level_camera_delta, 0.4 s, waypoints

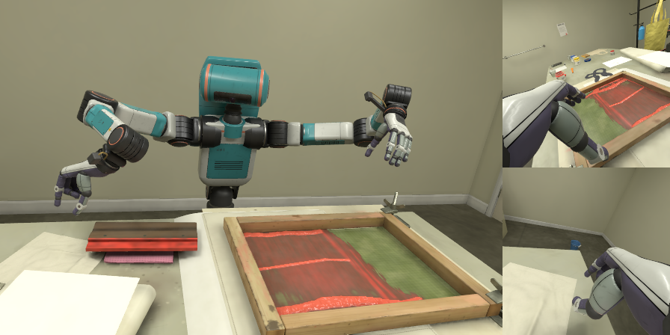R -408 436 821, -22 94 -26, -92 -11 39, 25, tips 15 17 122, 15 77 123, 6 37 87, -9 31 78, -18 32 71. L 387 284 991, -39 89 -22, -16 18 97, 93, tips 15 10 122, 21 -103 119, 4 -105 123, -13 -106 119, -28 -102 98. Camera 504, 3 34 94, 100 -10 0

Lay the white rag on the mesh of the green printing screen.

R467501490502539484501t500500500i500501500m500500500r500500499l501500500 L500500500
